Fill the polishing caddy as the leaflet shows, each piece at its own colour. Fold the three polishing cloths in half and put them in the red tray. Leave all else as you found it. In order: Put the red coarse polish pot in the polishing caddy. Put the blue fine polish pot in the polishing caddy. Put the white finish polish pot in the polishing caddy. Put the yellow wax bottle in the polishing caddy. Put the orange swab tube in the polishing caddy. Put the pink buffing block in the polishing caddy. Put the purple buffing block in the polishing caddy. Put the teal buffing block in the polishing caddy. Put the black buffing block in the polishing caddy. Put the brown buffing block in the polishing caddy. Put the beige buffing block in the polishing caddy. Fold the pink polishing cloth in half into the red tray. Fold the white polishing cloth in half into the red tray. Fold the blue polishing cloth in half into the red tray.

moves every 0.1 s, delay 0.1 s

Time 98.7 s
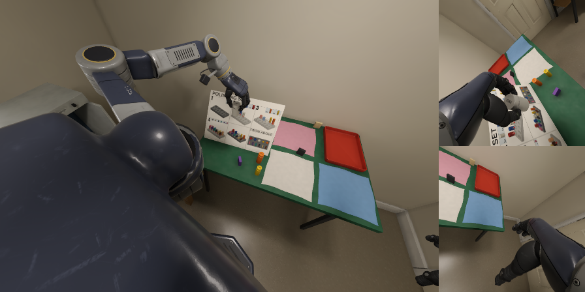C552 R620606250500600500579500562096t515488623i521606624m504606625r487607622l472604602e596601171 L517598381505599513407500537027t515474624i524433625m506433625r490457556l478458551e432542339 E552552

hold
hold
Le499511502
Le498519503
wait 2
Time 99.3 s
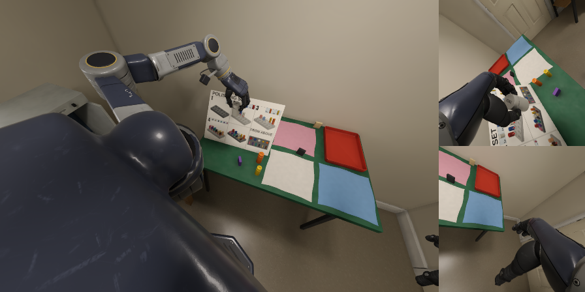C552 R620606250500600500579500562096t515488623i521606624m504606625r487607622l472604602e596601171 L517598381505599513407500537027t515474624i524433625m506433625r490457556l478458551e431547339 E552552

hold
hold
B502501500
B508506500
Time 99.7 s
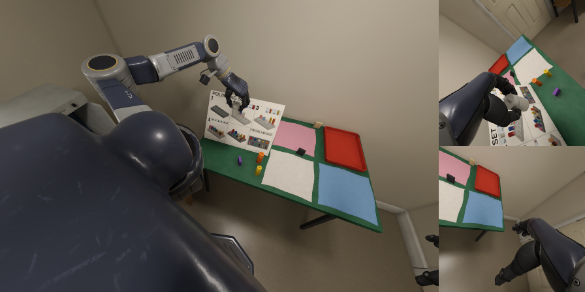C552 R620606250500600500579500562096t515488623i521606624m504606625r487607622l472604602e596601171 L517598381505599513407500537027t515474624i524433625m506433625r490457556l478458551e431547339 E552552

B516513500
B525520500
B533525500
B539530501
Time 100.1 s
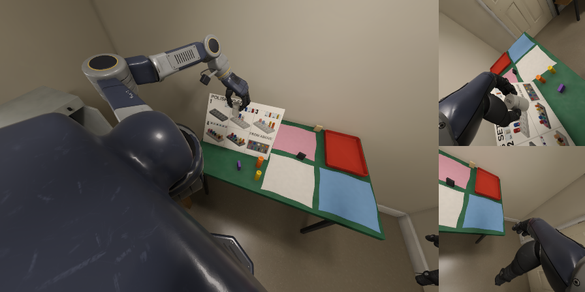C552 R620606251500600500579500562096t515488623i521606624m504606625r487607622l472604602e596602172 L517598382505599514407500537027t515474624i524433625m506433625r490457556l478458551e432547341 E552552

B544535501
B548538500
B551539500
B552540501
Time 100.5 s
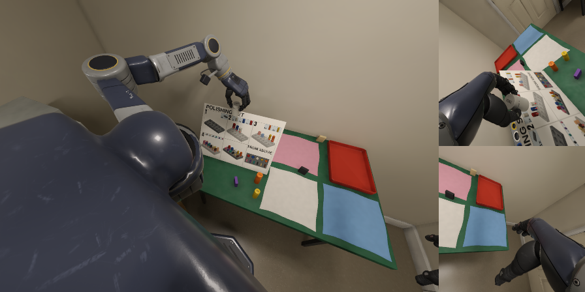C552 R620607251500600500579500562096t515488623i521606624m504606625r487607622l472604602e596601171 L517598381505599513407500537027t515474624i524433625m506433625r490457556l478458551e432547340 E552552

B552540501
B550539500
B547536500
B542533500
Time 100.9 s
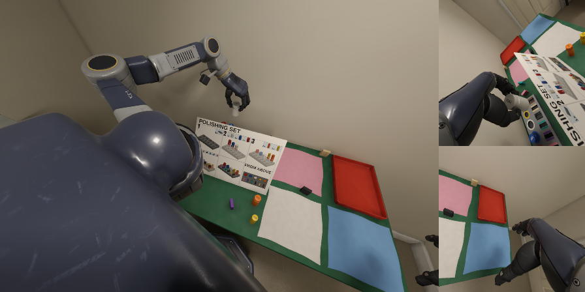C552 R620607250500600500579500562096t515488623i521606624m504606625r487607622l472604602e596601170 L517598381505599513407500537027t515474624i524433625m506433625r490457556l478458551e431547339 E552552

L499498496 B536528501
B529523501
B521517500
B513510500
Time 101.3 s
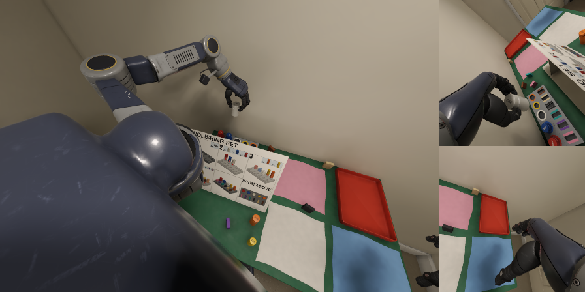C553 R619606250500600500579500562096t515488623i521606624m504606625r487607622l472604602e595601168 L516599380505599513407500537027t515474624i524433625m506433625r490457556l478458551e430546336 E552552

hold
hold
hold
hold
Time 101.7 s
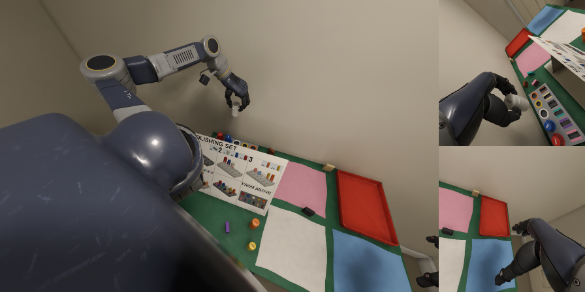C552 R620606250500600500579500562096t515488623i521606624m504606625r487607622l472604602e596602171 L517598381505599513407500537027t515474624i524433625m506433625r490457556l478458551e431547340 E552552

hold
hold
hold
hold
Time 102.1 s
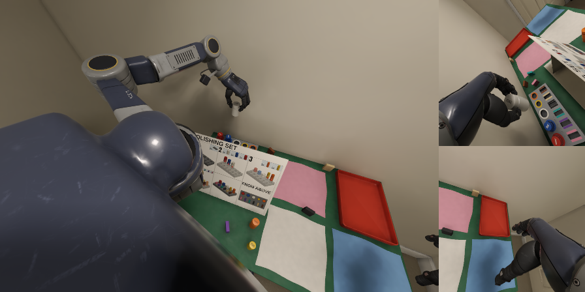C552 R620607250500600500579500562096t515488623i521606624m504606625r487607622l472604602e596601170 L517599381505599513407500537027t515474624i524433625m506433625r490457556l478458551e431547339 E552552

hold
hold
L501504501500499500500
L503510503500498500500
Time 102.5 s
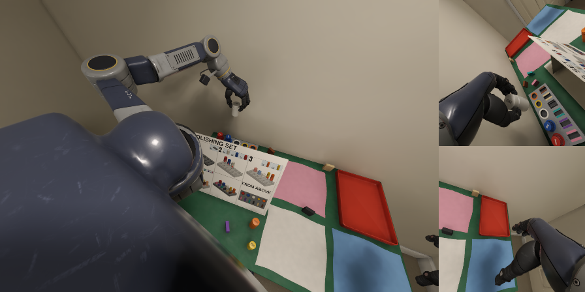C552 R620606250500600500579500562096t515488623i521606624m504606625r487607622l472604602e596601171 L517599382505599513407500536027t515474624i524433625m506433625r490457556l478458551e431547340 E552552

L503512503500497500500
L502512503500496499500
L502514503500496499500
L503515504501496500500e502505502
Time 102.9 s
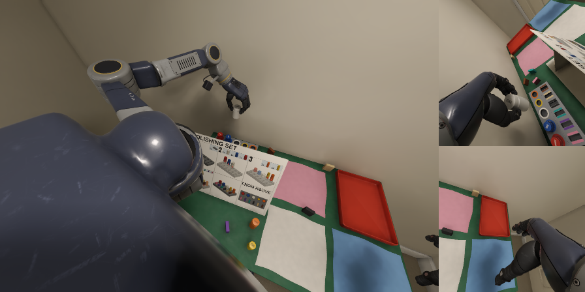C552 R620607250500600500579500562096t515488623i521606624m504606625r487607622l472604602e596601171 L518604383505599513405501532027t515474624i524433625m506433625r490457556l478458551e432550340 E552552

L504516504501496500500e505503504
L504517504500496500500
L504519505500495499500
L503521505500495499500
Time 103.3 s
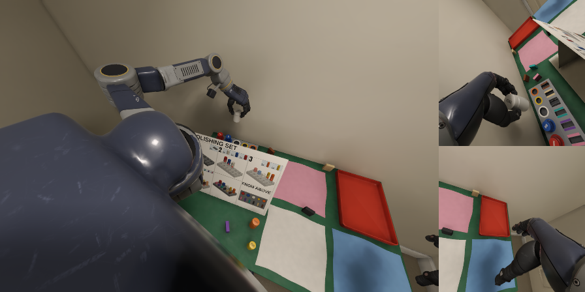C552 R620607250500600500579500562096t515488623i521606624m504606625r487607622l472604602e596601171 L520613386504599514403501525027t515474624i524433625m506433625r490457556l478458551e433554342 E552552

L503522504500495499500
L504523504501495500500e504510503
L504523504501496500500e505509503
L504523504e508512505
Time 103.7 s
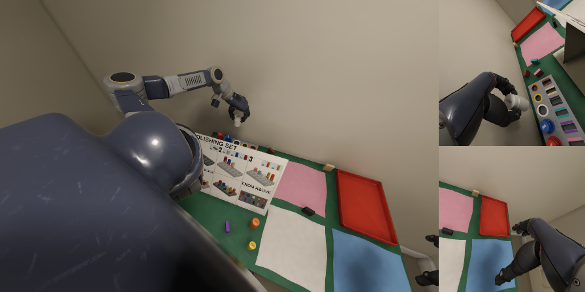C552 R620606250500600500579500562096t515488623i521606624m504606625r487607622l472604602e596601171 L522623388504599514402501519027t515474624i524433625m506433625r490457556l478458551e434558343 E552552

L503524504e509515505
L502524503e508516504
L502523503e507514503
L503522503
